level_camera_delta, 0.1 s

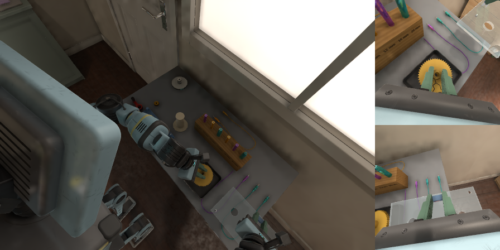R 256 658 -34, 50 75 44, 66 0 -75, 23. L 74 705 130, 56 81 -18, -30 -1 -96, 19. Base. Camera 1574, 1 90 44, 100 -2 0

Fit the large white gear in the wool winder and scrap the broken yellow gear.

R499499500500500500477 L494519504500500500481 B500500500
